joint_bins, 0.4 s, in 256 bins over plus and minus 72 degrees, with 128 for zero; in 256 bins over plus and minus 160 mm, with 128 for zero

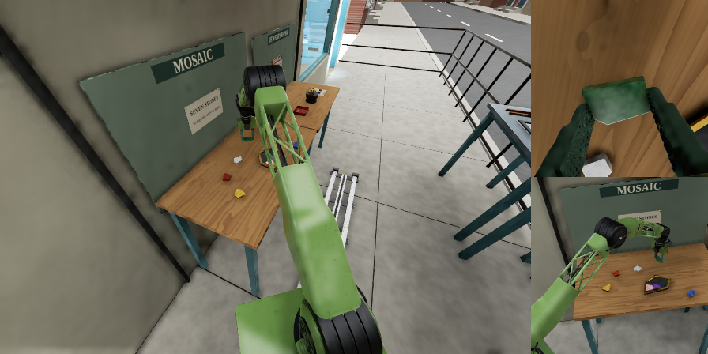R joints -2 60 64 0 56 6, 1088 28 911, 0 0 -100, -9 -100 0, 55. Torso joints 685. Base. Head -14 44. Camera 20 175 1610, 70 -17 -70, -24 -97 0

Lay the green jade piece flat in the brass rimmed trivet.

136 120 152 128 112 84 123 128 128 128 128 128 128
